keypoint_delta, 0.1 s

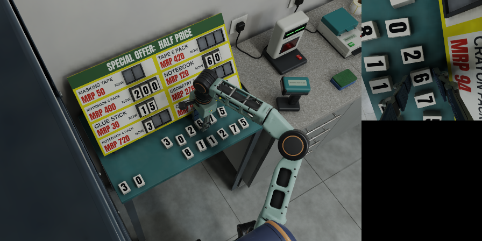R 100 1302 718, 0 100 0, -57 0 83, 50. Base. Camera 1334, 1 87 48, 100 -2 0

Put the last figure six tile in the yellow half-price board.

R500502500490500515510500485 B500500500
